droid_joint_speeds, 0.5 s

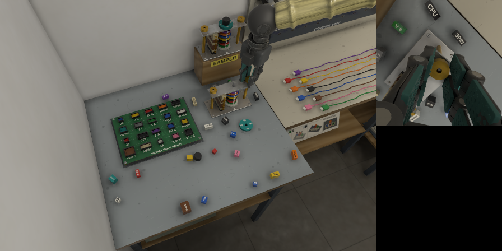R joints 122 55 43 104 -76 -68 -51, 722 -378 945, -1 0 -100, -100 -1 1, 22. Torso joints 657. Base. Camera 396 246 1679, 39 -38 -84, -71 -70 -2

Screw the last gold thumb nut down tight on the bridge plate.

[0.09, -0.06, -0.14, 0.00, 0.06, 0.08, 1.96, 0.89, 0.000, 0.000, 0.000, 0.000]
